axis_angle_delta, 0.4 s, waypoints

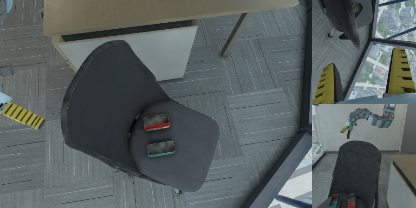R 297 -532 1018, 47 -42 -77, 65 -42 63, 92. Base. Camera 591 -736 1561, 8 31 -95, 97 -24 0

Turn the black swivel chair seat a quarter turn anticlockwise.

done
